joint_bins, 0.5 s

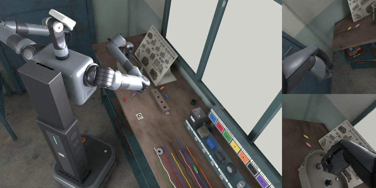R joints 42 34 -49 110 20 -93 71, 592 -75 173, 0 0 -100, 98 -18 0, 26, tips 17 24 124, 25 67 125, 6 66 125, -14 43 56. L joints -32 103 10 123 70 -30 33, 500 400 173, 1 -1 -100, -98 17 -1, 22, tips 17 -27 124, 25 -66 124, 6 -66 125, -13 -40 66. Torso joints 687. Base. Camera -636 -746 1303, 61 26 -75, 45 -89 5

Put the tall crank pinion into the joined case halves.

124 127 124 123 123 135 130 30 128 128 128 128 128 128 128 128 128 128 128 128 128 129 127 128 128 129 128 61 128 128 128 128 128 128 128 128 128 128 128 128 128 128 128 128
